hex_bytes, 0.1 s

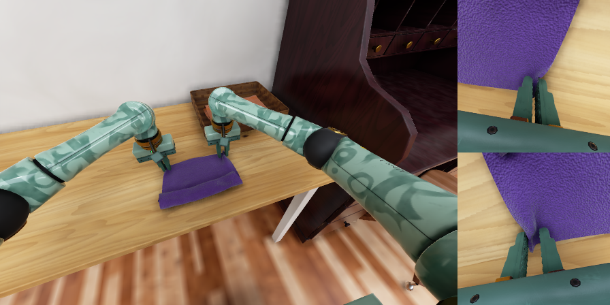R -22 444 428, -2 100 1, -95 -1 -31, 17. L -217 444 361, 7 100 3, -95 8 -31, 6. Base. Head -14 46. Camera 1239, 0 72 70, 100 0 0

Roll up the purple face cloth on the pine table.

800800800800800800D93800800800800800800F00800800800800800
